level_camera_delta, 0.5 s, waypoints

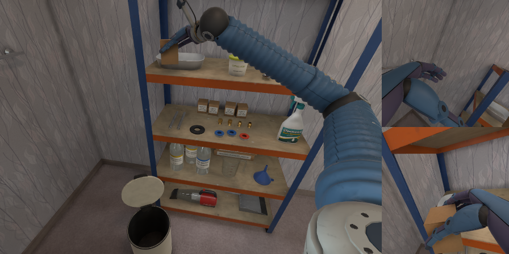R -88 131 742, -80 54 25, 22 -13 97, 64, tips 16 -4 143, 23 75 142, 6 76 142, -11 78 138. L -480 -7 495, 67 34 66, 66 12 -74, 116, tips 15 27 139, 23 -111 142, 6 -111 142, -11 -111 137. Camera 1407, 2 56 83, 100 -3 0

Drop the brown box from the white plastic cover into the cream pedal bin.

R472593433495489499485t500506501i499495499m500497499r500499500 L500500500500500500500
